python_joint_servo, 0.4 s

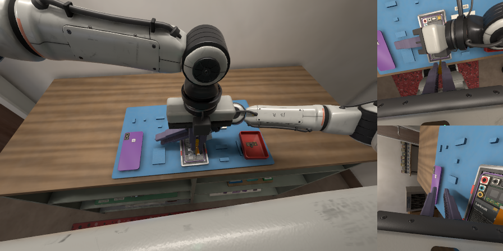R joints 63 43 -92 106 -60 23 -153, 408 51 55, 5 90 -44, -2 -44 -90, 20. L joints 104 3 -98 103 103 -80 93, 329 -58 131, 0 0 -100, -8 -100 0, 10. Torso joints 397. Base. Head -8 54. Camera 142 -10 495, 58 -8 -81, -13 -99 0
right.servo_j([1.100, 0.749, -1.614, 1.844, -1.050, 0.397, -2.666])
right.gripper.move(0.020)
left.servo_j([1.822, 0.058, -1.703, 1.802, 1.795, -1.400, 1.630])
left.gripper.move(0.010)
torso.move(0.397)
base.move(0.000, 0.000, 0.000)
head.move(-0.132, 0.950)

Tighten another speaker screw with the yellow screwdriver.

left.servo_j([1.759, 0.061, -1.649, 1.797, 1.737, -1.463, 0.671])
left.gripper.move(0.000)
head.move(-0.134, 0.949)
